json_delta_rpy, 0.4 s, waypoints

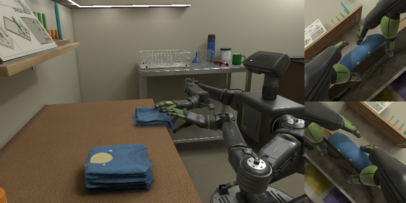R 474 -65 767, 63 20 -75, 69 30 66, 96, tips 19 31 127, 25 133 108, 5 151 104, -17 143 100, -38 123 85. L 472 28 768, 75 -19 -63, -59 23 -77, 96, tips 14 -35 127, 26 -141 99, 4 -151 105, -18 -142 100, -38 -123 85. Base. Camera 687 977 1187, -12 -95 -29, -99 13 -2

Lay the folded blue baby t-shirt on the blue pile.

{"right": {"position": {"x": 18.0, "y": -0.6, "z": 3.2}, "rotation": {"roll": 0.2, "pitch": -0.6, "yaw": 0.0}, "grip": 0.98, "thumb": {"thumb_x": -3.6, "thumb_y": 1.8, "thumb_z": -0.6}, "index": {"index_x": 0.3, "index_y": 2.0, "index_z": -2.0}, "middle": {"middle_x": 0.0, "middle_y": 0.0, "middle_z": -0.1}, "ring": {"ring_x": 0.1, "ring_y": 0.0, "ring_z": 0.0}, "little": {"little_x": 0.1, "little_y": 0.0, "little_z": -0.1}}, "left": {"position": {"x": 18.5, "y": 0.2, "z": 3.1}, "rotation": {"roll": 0.2, "pitch": -0.9, "yaw": 0.1}, "thumb": {"thumb_x": 1.3, "thumb_y": 1.2, "thumb_z": -0.5}, "index": {"index_x": 0.0, "index_y": 0.5, "index_z": -0.2}, "middle": {"middle_x": 0.0, "middle_y": -0.9, "middle_z": -0.8}, "ring": {"ring_x": 0.1, "ring_y": -0.1, "ring_z": -0.1}, "little": {"little_x": -0.1, "little_y": 0.0, "little_z": 0.0}}, "base": {"forward": 0.1, "left": 0.0, "turn_left": 0.0}}
